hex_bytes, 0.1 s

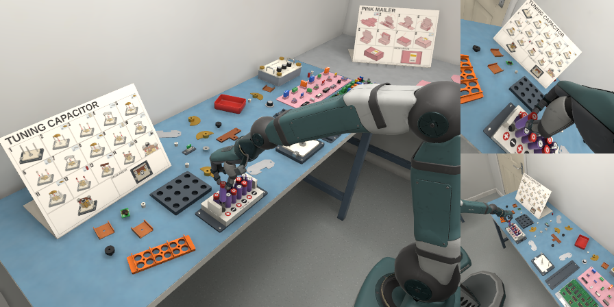R 0 666 744, 0 100 -1, -77 0 63, 6, tips 15 31 124, 16 60 125, 7 45 63. Base. Camera 797, 2 60 80, 100 -3 0

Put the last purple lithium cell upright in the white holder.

7FC80589C800800800FFF800800800800800800800800800800800800
